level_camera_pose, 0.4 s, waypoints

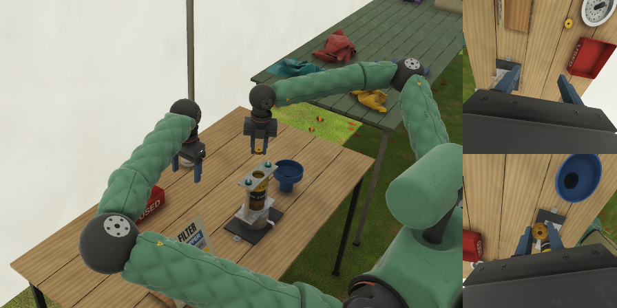R 130 952 1328, 1 100 0, 100 -1 -8, 29. L -103 901 1127, -1 100 0, -81 0 58, 76. Base. Camera 1169, 2 59 81, 100 -4 0
R532738582501600500600499492029 L474725532499600500419500558076 B500500500

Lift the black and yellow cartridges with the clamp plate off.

R526771600500600500589500455000 L511722543500600500419500558076
